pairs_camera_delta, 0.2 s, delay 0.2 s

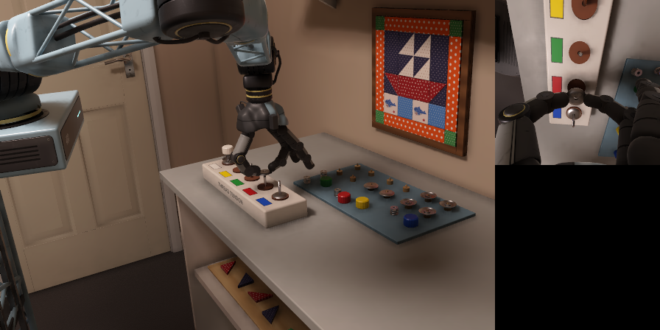R 43 15 1260, 8 93 35, 88 -24 42, 23, tips 0 -26 158, 30 108 170, 0 20 160, -30 108 170. Base. Camera 541, -8 -93 -35

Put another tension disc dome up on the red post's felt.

position x=+0 y=+5 z=+2 grip=-15 thumb thumb_x=+0 thumb_y=+3 thumb_z=-1 index index_x=+0 index_y=+0 index_z=+0 middle middle_x=+0 middle_y=-6 middle_z=-3 ring ring_x=+0 ring_y=+0 ring_z=-1 | base forward=+0 left=+0 turn_left=+0.0
